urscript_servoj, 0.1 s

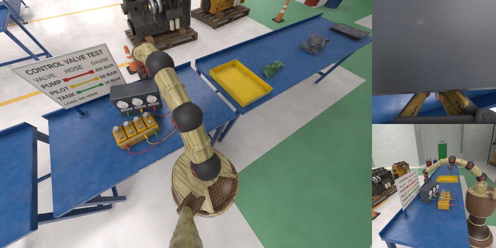R joints 18 45 14 58 2 67 15, 746 -220 83, -7 5 -100, 56 83 1, 0. Torso joints 198. Base. Camera 33 135 823, 33 -37 -87, -74 -67 1
servoj([0.3098, 0.7797, 0.2525, 1.0049, 0.0325, 1.1732, 0.2650])
rq_move(255)
set_torso([0.198])
set_base([0.000, 0.000, 0.0000])

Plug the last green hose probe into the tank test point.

servoj([0.3088, 0.7758, 0.2573, 1.0191, 0.0363, 1.1984, 0.2738])
